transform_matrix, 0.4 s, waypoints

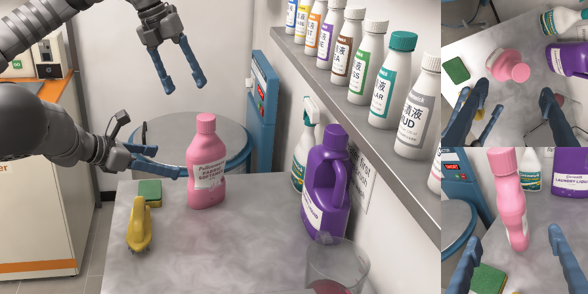R 539 92 1036, 76 45 -48, 51 -86 -1, 104. L 598 165 1211, 37 -6 -93, 81 -47 36, 80. Camera 621 -795 1593, 6 86 -50, 100 -6 1
right matrix: 0.413 0.509 0.755 0.539 0.237 -0.861 0.450 0.092 0.879 -0.007 -0.476 1.036; gripper: 0.104
left matrix: 0.455 0.808 0.375 0.598 0.881 -0.470 -0.057 0.165 0.130 0.356 -0.925 1.211; gripper: 0.080

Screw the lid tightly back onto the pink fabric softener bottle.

done
